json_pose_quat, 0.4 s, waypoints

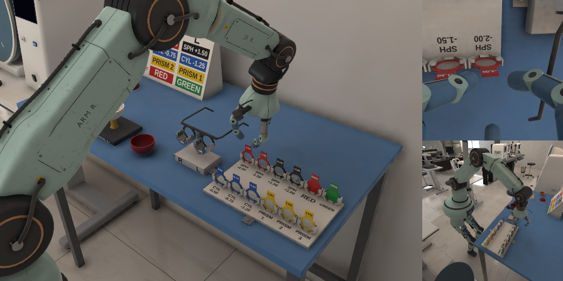R 572 -118 84, 3 18 -98, 64 75 16, 54, tips 0 -25 147, 22 12 147, -48 27 147. Base. Camera -243 -488 688, 70 42 -57, 50 -86 -2
{"arm": {"position": [0.572, -0.118, 0.084], "rotation": [0.019, -0.339, -0.936, -0.092], "gripper": 0.054, "thumb": [0.000, -0.025, 0.147], "index": [0.022, 0.012, 0.147], "middle": [-0.048, 0.027, 0.147]}, "base": [0.000, 0.000, 0.000]}

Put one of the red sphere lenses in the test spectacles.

{"arm": {"position": [0.574, -0.117, 0.056], "rotation": [0.015, -0.339, -0.936, -0.098], "index": [0.022, 0.013, 0.147], "middle": [-0.047, 0.028, 0.147]}}
